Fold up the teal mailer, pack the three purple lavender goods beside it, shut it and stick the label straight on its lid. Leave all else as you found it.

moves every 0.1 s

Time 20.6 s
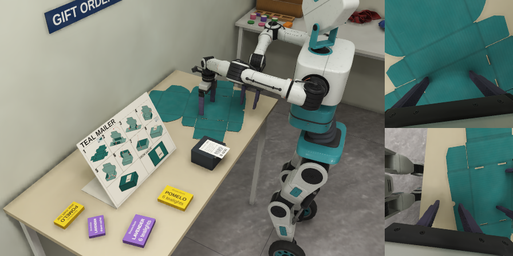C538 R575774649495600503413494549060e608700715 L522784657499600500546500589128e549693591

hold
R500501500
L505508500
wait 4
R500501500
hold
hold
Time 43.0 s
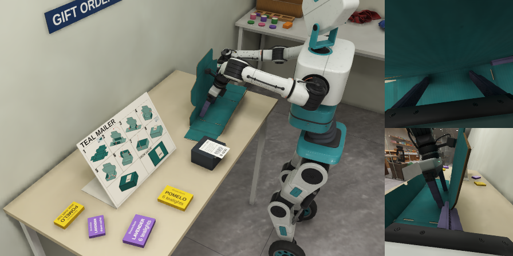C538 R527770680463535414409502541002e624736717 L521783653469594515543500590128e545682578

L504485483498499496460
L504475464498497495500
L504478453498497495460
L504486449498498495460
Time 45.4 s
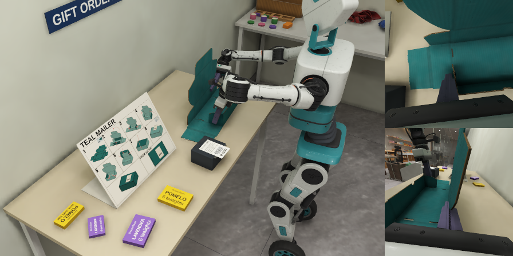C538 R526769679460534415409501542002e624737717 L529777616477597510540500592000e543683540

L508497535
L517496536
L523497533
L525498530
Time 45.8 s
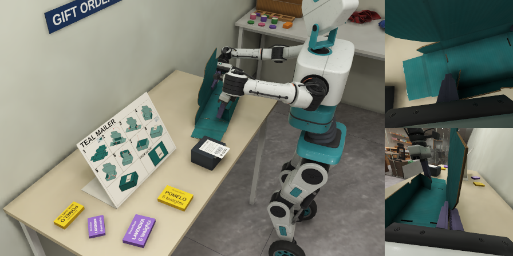C538 R527769684462536415408498540005e623735718 L535776627477597510541501591000e541682551

L523500521
L519504505
L512502502
hold
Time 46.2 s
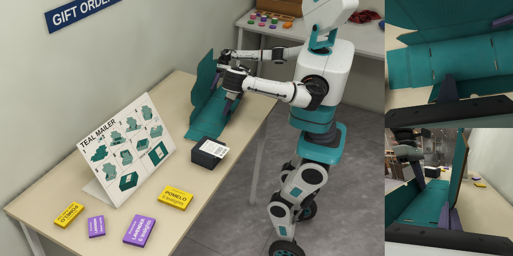C538 R526769679462534414409501540002e623736717 L543776633476597511540500591000e541682558

hold
hold
hold
L480492496
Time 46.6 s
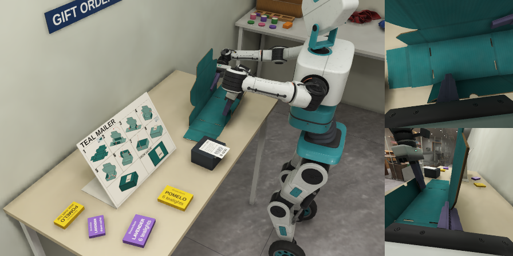C538 R526769679462534414409501541002e623736717 L543776632476597511541500591000e541682558

L460485492
L452487490501500500500
L452494488503500501500e501500478
L457497478507500503500
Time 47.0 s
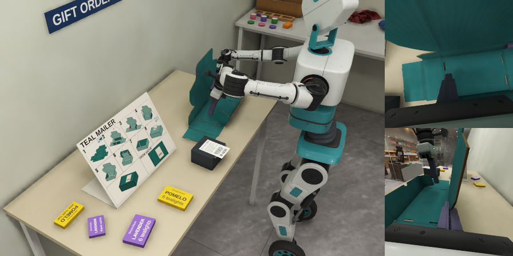C538 R526769679462534414409501541002e624736717 L522771627476596514540497591000e542682549

L464498467510499505500
L469499461513499506500
L470499462513499507500
L465499470512498509500
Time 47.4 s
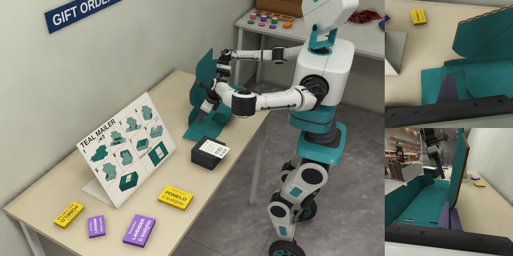C538 R526769679462534414409501541002e624736717 L507771611467589531540484590000e547687524

L457499482510498511500
L453500499507498512500e500507498
L455499516504498512500
L476500534502498509500
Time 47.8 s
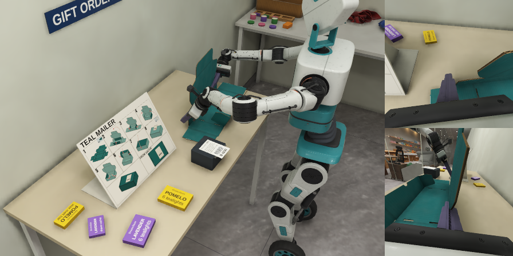C538 R526769679462534414409501541002e624736717 L489771613452579538540482590000e548690521

L499500542
L515500527500499502500
L523501506500500500500
L526502492499501496500
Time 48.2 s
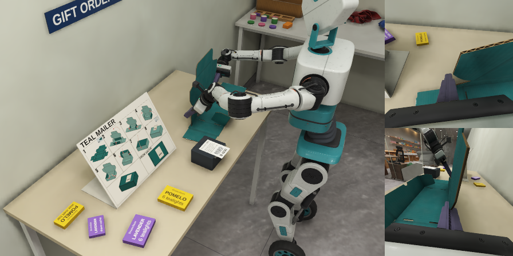C538 R526769679462535414409501541002e624736717 L496771622450578537540482590000e544692528

L528503490498502491500
L536505496498502489500
L543505504498502489500e500493502
L538503513498501493500e496494512
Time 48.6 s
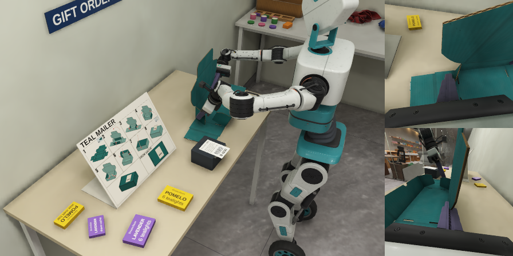C538 R526769679463534414408501540002e623736716 L511772621463586536539479590000e546690526

L527501519499501497500e494497518
L518501524e493498522
L511500527
L504499528
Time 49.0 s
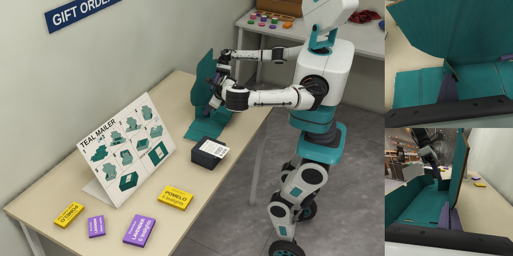C538 R526769679462534414409501541002e623736717 L518773632465586536540479589000e543689535

L498500525
L494500520
L495497515500500500540
L505485502500500502540
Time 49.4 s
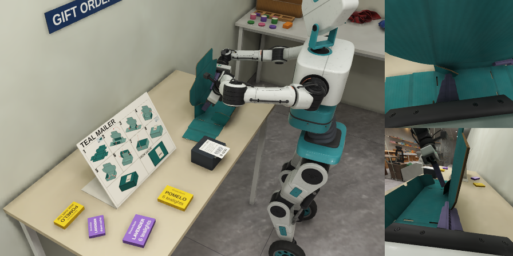C538 R526769679461534414409501542002e624736717 L517772639465587535540480590000e541689544

L516473489498500504540
L518468478493499510540
L514472472490499517540
L502487467493499518531
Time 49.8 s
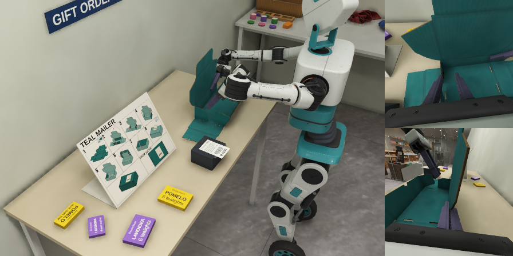C538 R526769679461534414409501541002e624736717 L524760630449581527542496591047e543681542

L492504467499499517500
L492523478502499513500
L497534493503499509500e494525506
L500524500502500505500
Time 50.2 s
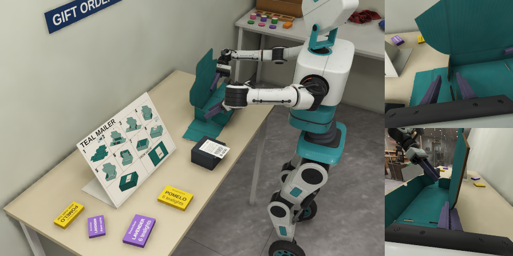C538 R526769679462534414409501541002e624736717 L521768622436571528541500591048e542688539

L500508500
hold
hold
L500508506501500502495
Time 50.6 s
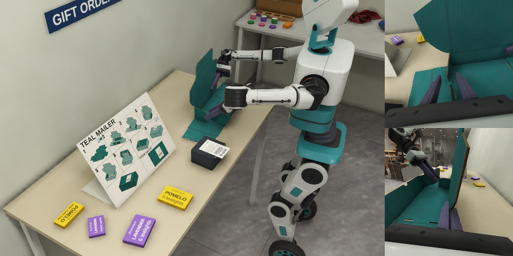C538 R526769679461534414409501541002e624736717 L521770622434570529541500591048e542689539

L501514510502501504500
L501511508
hold
L500500500500500501495
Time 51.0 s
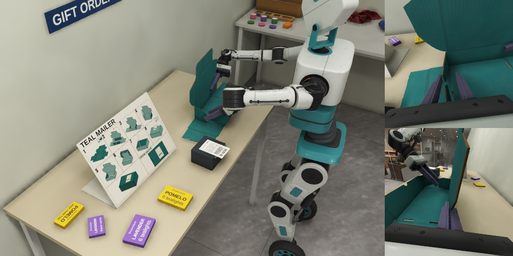C538 R526769679461534414409501541002e624736717 L521774625432567531541500591038e541693543

hold
L501501500500500500495
hold
L500500500500500500495
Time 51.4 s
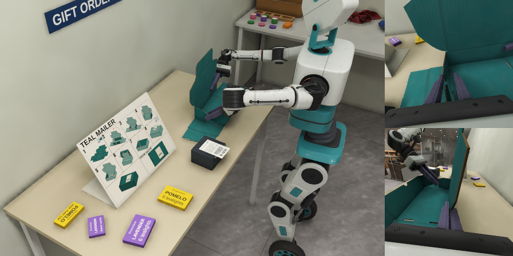C538 R526769679461534414409501541002e624736717 L521774625432567531541500591028e540694544

hold
L500500500500500500495
hold
L500500500500500500495
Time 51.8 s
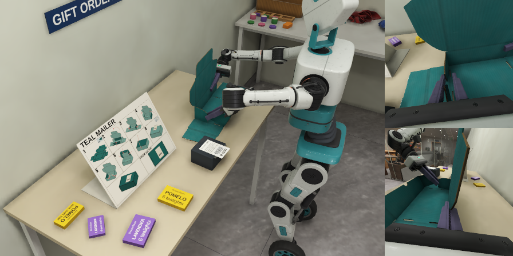C538 R526769679461534414409501541002e624736717 L521774625432567531541500591018e540694544

hold
L500500500500500500495
hold
L500500500500500500496
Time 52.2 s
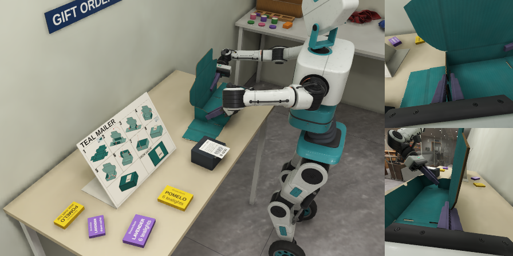C538 R526769679461534414409501541002e624736717 L521774625432567531541500591008e540694544

hold
L500500500500500500497
hold
hold
L499501500500500499500
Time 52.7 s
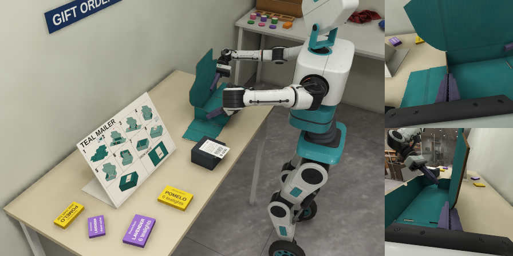C538 R526769679461534414409501541002e624736717 L521774625432567531541500591003e540694544

L496504501498500496497
L493507502497500493500
L492510503496500490500
L493512502494500489505
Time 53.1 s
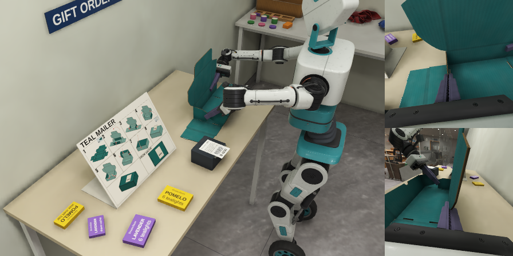C538 R525769680460535416410500543002e624736717 L519775626438572531543499590003e541692542

L493515501493498489500
L493517501493497489500
L493518500493497489500
L493520500492497488500
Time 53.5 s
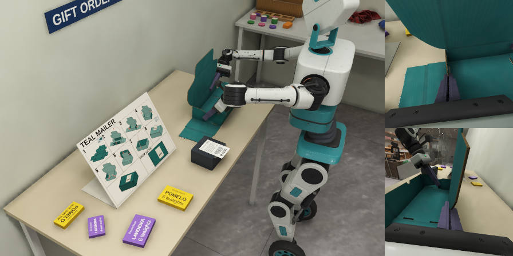C538 R525769680458535416410498544003e625737718 L518778627449582526544498590003e541689544

L494514500495498493500
L496511499497498497505
hold
hold
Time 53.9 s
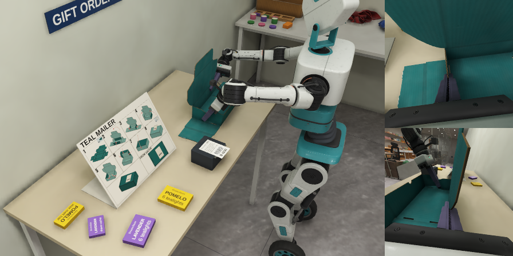C538 R525769680458535416410498544003e626737718 L517780628454586524543498590003e541689545

hold
hold
L497507499499498501490
L497508499
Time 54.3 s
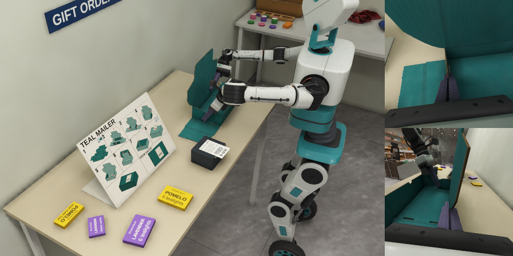C538 R525769680458535416410498544003e626737718 L517780628455586524543498590003e541689545

L496511500498498500500
L495514500497499498500
L493517501496499495500
L492519501494499493500
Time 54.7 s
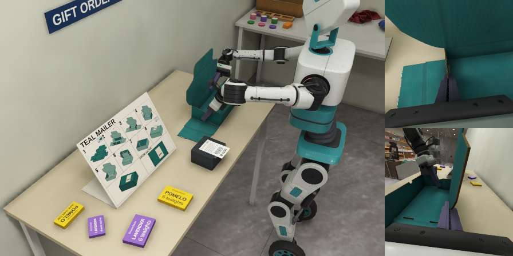C538 R525769681457536417411498546003e626737718 L515781628457587524545498589003e541689545

R504500493 L494521500493498491500
L496522499492497489500
L497521499493497491500e498502519
L497517499
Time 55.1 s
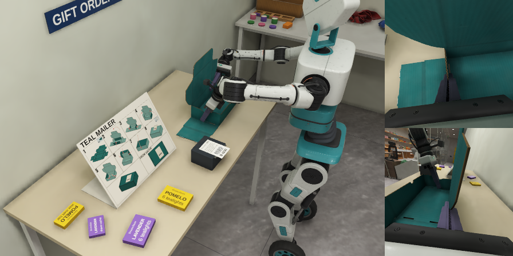C538 R525769681456536417411498546003e626737718 L515782629464591520545498589003e541688548

L498512498
L500508497
L500507497
hold
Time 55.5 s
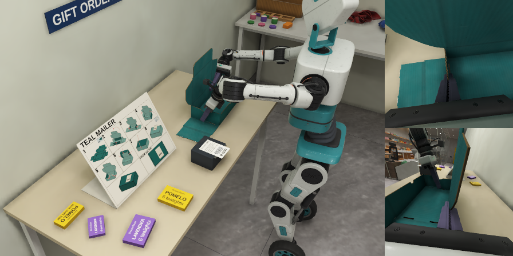C538 R525769681457535417411499546003e626737718 L515782629464591520545498589002e541687548

hold
R505499492498494499527
hold
hold
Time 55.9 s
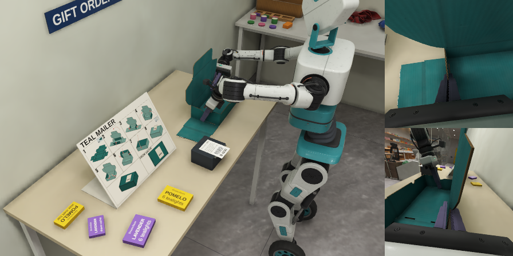C538 R526769680458535416410499544022e626737718 L515782629464591520545498589002e541687548

hold
hold
hold
R502502510
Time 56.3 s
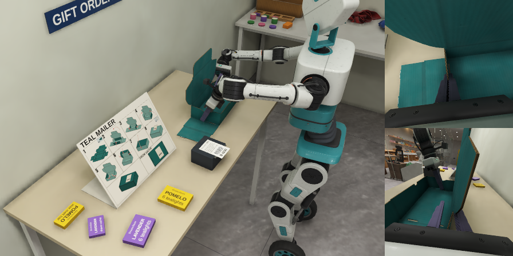C538 R526769679461534414409500541030e624736717 L515782629464591519544499590002e541687549

R506506528500501499500
R509508542
R511509546500501500500
R513507532500501500500
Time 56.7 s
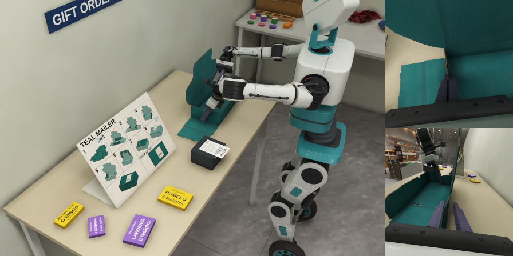C538 R531772697459534415410500543030e622732718 L515782629464591518544499590002e541687549

R518504509
R520501492
R520499482500500500500
R515498475
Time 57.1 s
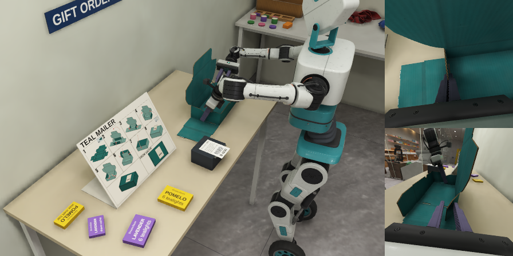C538 R538772694459535415410500544030e635737723 L515782629464591519544499590002e541687549

R509498471
R502499470
R495499466
R489500464
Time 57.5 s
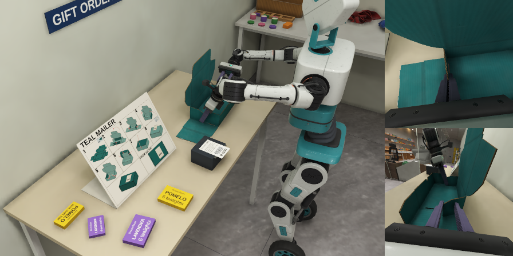C538 R539771685456535418412500547035e642740725 L514782627464591519544499590003e541687547

R485501465
R481501482
R481501490
R482502494 L503507501
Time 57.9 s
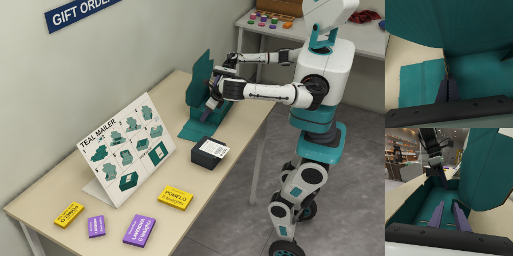C538 R532771674459534415410500543030e634741720 L514782628463591517542500591002e541687549

R484502498
R488502500
hold
hold
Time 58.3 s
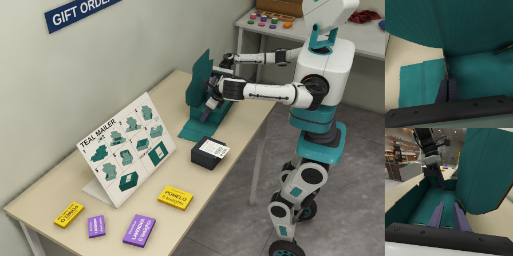C538 R528772673459534415410500543030e628740717 L514782628463591517542500591002e541687549

hold
hold
R519499514501499499470
R537497528503498499500
R540496539507496499500
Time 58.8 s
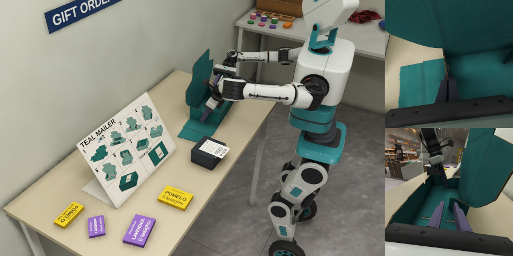C538 R536771679461536416409500542021e636740722 L514782628463591517542500591002e541687549

R534496541510492500500
R529497532515485503500
R528500519520478506500
R526501510521474508500
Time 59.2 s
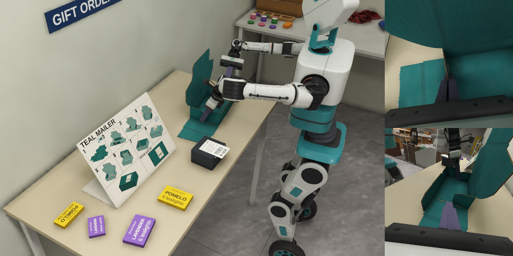C538 R550770692475553419403488521000e639732729 L514782628463591517542500591002e541687549

R524502507521473508500
R523502507521474508500
R523502507521474508500
R523502505521474508500
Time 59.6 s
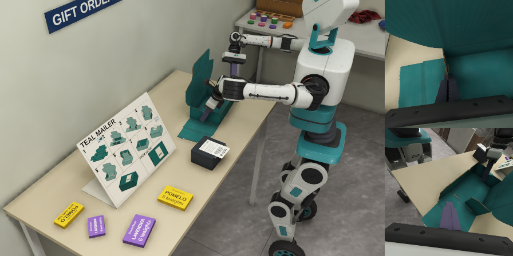C538 R560771695497576435406476477000e637725731 L514782628463591517542500591002e541687549

R522502502521474508500
R523503499521475508500
R524502495521475508500
R524502491521475508500
